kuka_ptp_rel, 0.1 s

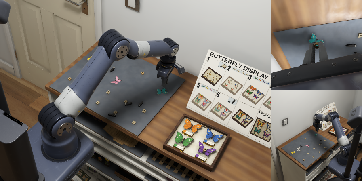R joints 18 55 58 1 66 64, 613 -174 84, 1 1 -100, -99 -14 -1, 13. Torso joints 527. Base. Camera -619 -777 1443, 59 37 -72, 55 -83 3

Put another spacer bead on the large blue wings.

PTP_REL {A1 2.35, A2 0.14, A3 -0.37, A4 0.02, A5 0.23, A6 -2.36}
GRIP(0.0)
